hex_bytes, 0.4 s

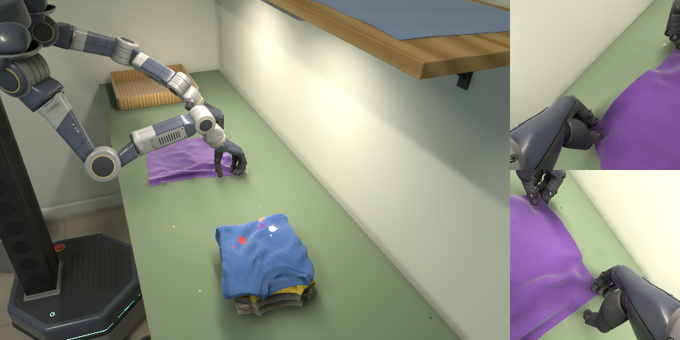R -82 764 1123, -6 99 -13, 76 13 64, 36, tips 15 21 124, 21 72 126, 4 72 125, -12 73 121, -28 75 109. L -146 767 1372, 0 100 0, -98 0 -17, 0, tips 15 -38 125, 21 -51 126, 4 -48 126, -12 -47 121, -28 -49 109. Base. Camera 1563, 1 56 83, 100 -1 0

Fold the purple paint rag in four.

7FE80879B7AD84184CB427FD85C7F37FF7C67E88007E68008007B28007FF7AF800800800800800800800FFF800800800800800800800800800800800800800800800800800800
